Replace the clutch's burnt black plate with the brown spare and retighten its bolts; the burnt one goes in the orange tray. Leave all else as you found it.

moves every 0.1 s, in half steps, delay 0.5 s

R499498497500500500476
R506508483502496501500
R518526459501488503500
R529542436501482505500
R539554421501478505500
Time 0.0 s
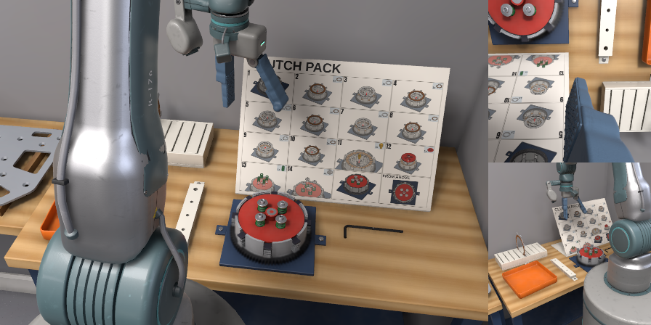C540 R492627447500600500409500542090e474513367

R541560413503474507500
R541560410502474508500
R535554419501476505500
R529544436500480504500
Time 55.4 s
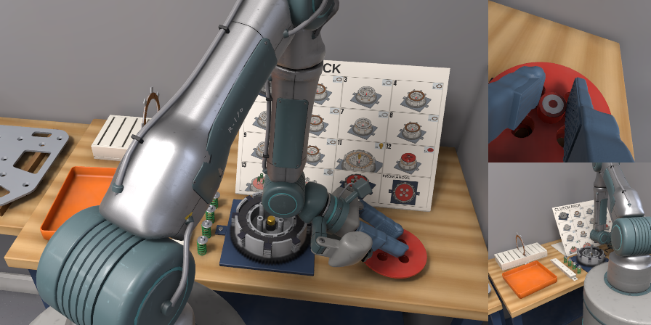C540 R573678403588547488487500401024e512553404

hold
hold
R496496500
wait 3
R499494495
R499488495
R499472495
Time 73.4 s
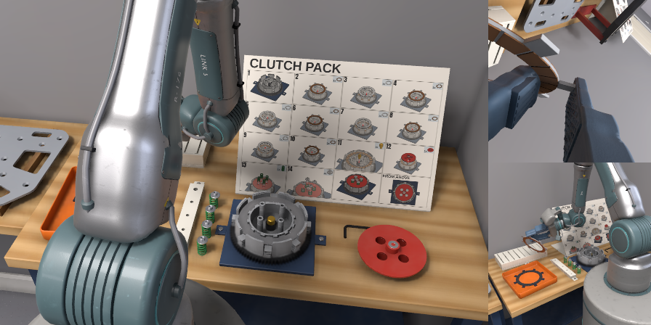C540 R436638453416529547454416469027e483529394

R579536417533462469500
R579536417532462470500
R579536419532462470500
R583536424533460469500
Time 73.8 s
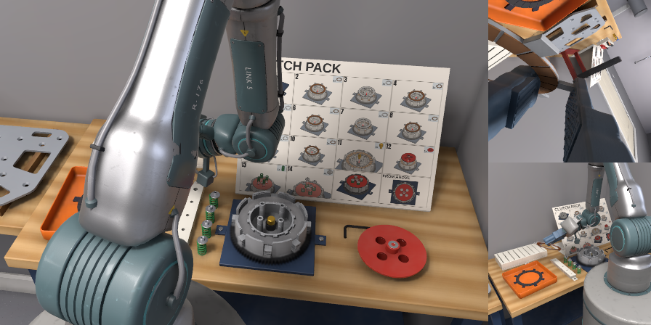C540 R450645435413537531452439437027e495530390

R590536433533462469500
R598532447523472477500
R604526463514480485500
R603524476509486489500
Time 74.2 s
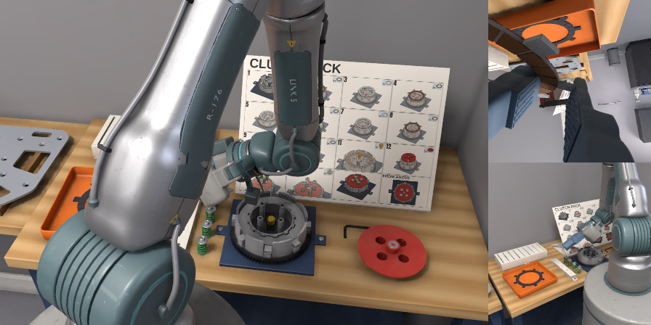C540 R467652417415550519461467414027e505529383

R594524487508490491500
R562530493506494494500
R528534496503496495500
R505524499
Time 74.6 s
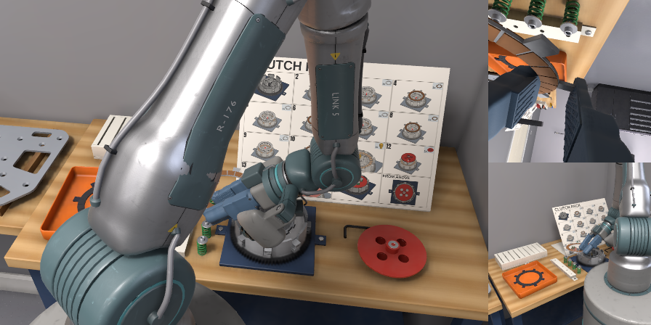C540 R486660404423562512479493402027e514530376

hold
hold
R498498499
hold
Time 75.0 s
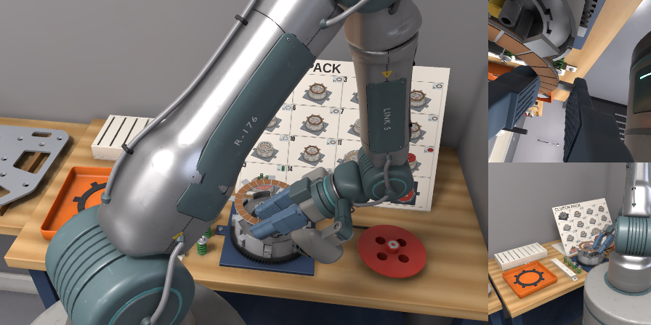C540 R505665400425566510486500401027e524535373

hold
R496498500
R495500501
hold
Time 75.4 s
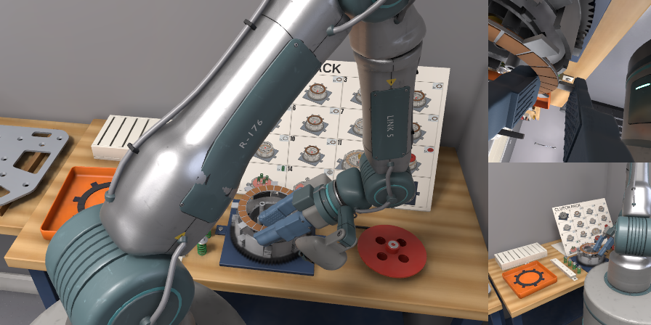C540 R506668400426567510487500401027e525537374

hold
hold
R497504498495502501500
R497510498489504503500
R498512499
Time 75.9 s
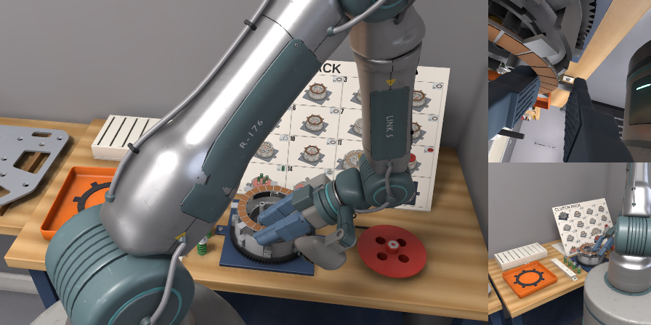C540 R506669400426567510487500401027e525537374

R498510499
R497510498
R497508498500500500510
R497504498500500500506
R498500496
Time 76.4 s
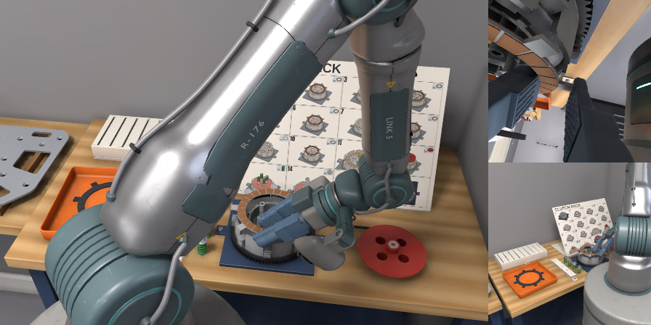C540 R506670400426566508486496401027e526539375

hold
hold
hold
hold
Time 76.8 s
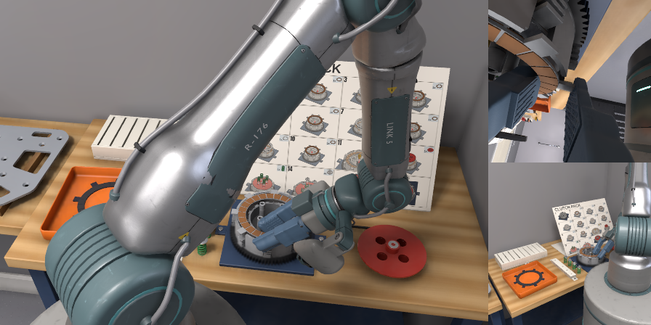C540 R506673400425566508485495401027e528541376

hold
R497480498
R498458499
R505434499499500497500
R519428500499500490500
R550450502495502462500
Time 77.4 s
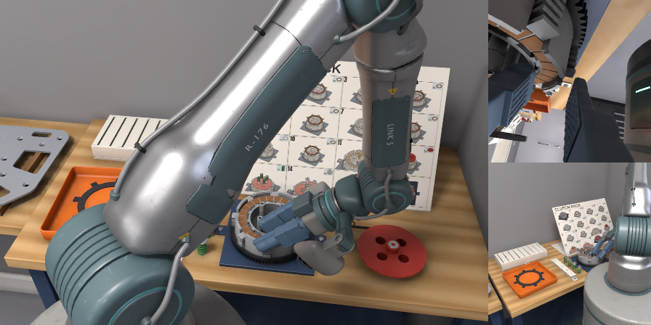C540 R506673400425566508485495401032e528541376

R582482503491504434500
R604498502489504418500
R613504503490504417500
R603504504490502424500
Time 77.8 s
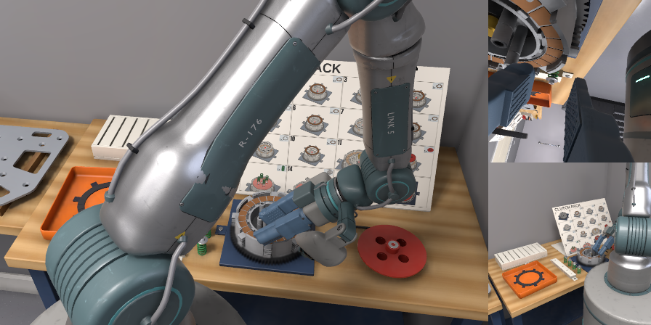C540 R506665400426567508485495401033e524535373

R587504503492500432500
R575504503492498439500
R559504503494498447500
R547504503495496455500
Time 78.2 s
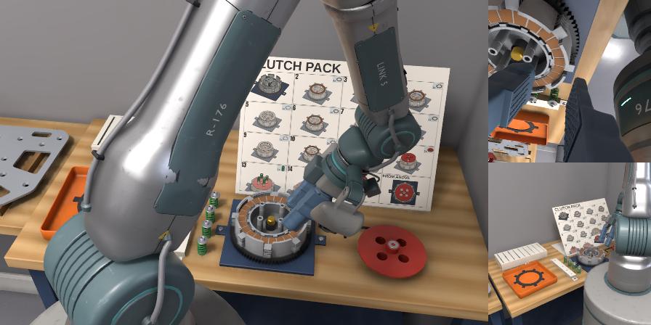C540 R522659400458591504481496402033e508521365

R540504503494496459500
R539504501493496461500
R542504500492496460500
R547504500492496455500
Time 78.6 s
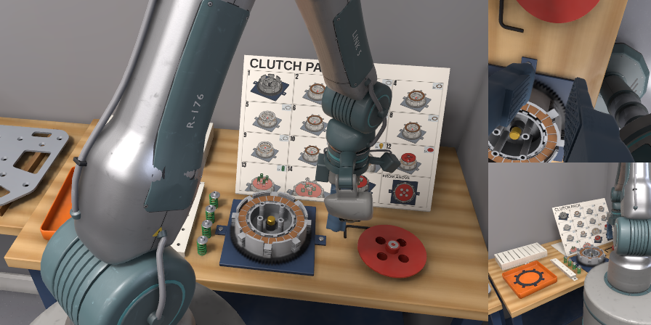C540 R541660400506600498479499402033e500517364

R550504502491496453500
R552504503493496449500
R559508503489496437500
R566514503488494427500
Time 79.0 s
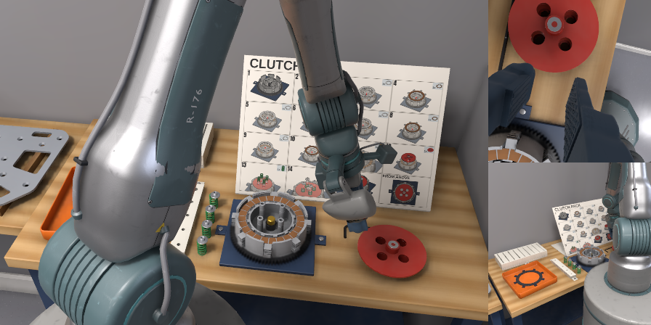C540 R551662401534594494481501402033e498519369

R552532506490494443500
R532546505497496470500
R513534498500498488500
R502514497
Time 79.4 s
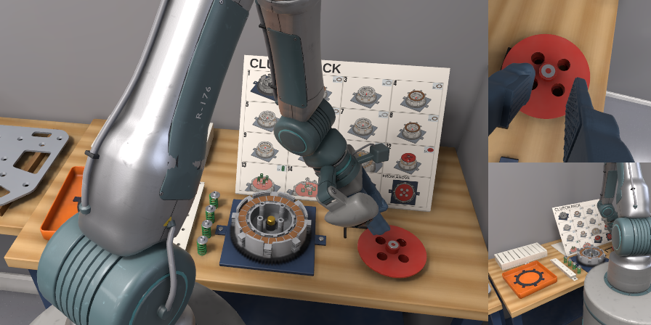C540 R562663401563577490483501401033e500525379

hold
hold
R498510499
R498522499
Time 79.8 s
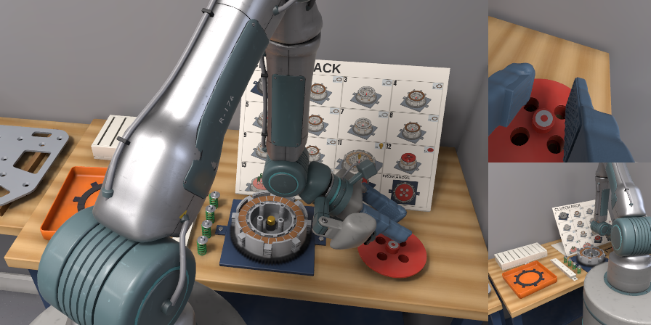C540 R573669402586549488486500401033e509543398

R498528499
R498526499
R497518501
R498508503
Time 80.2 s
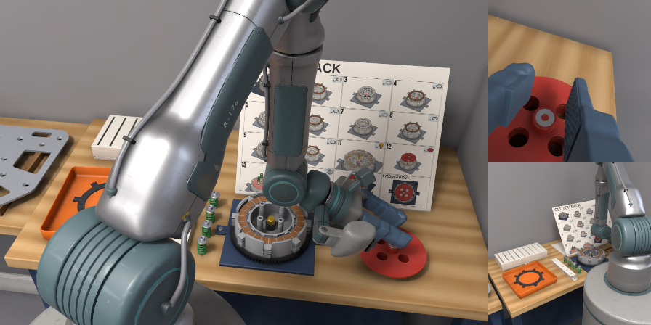C540 R573671402587548489487500401033e510546399

R499502502
hold
hold
R498498499500500500467
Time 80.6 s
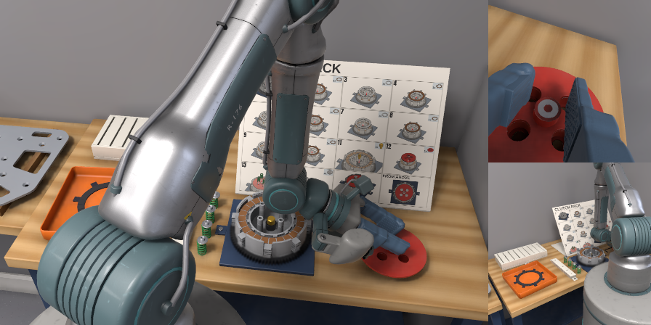C540 R573676402587547488487500401033e512551403

hold
hold
hold
hold
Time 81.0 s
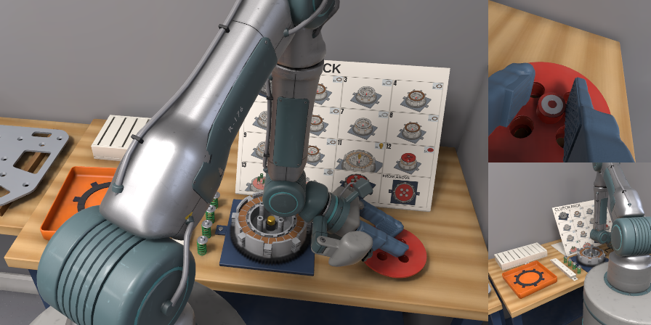C540 R574678403587548488487500401033e512553403

hold
R498484499
R498468499
R497440498
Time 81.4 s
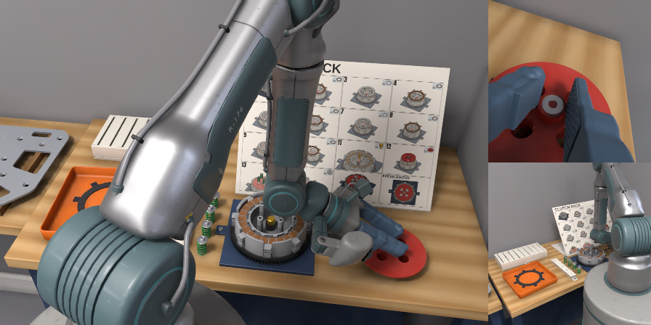C540 R573678403587548488487500401024e512553404

R494418499
R475408503
R449414511
R419442519499500497500
R400472522
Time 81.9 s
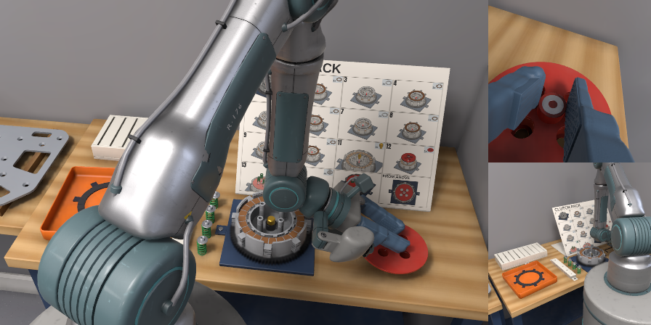C540 R573674403587548488487500401024e511550402

R392490524
R390496523
R389498521
R389500521
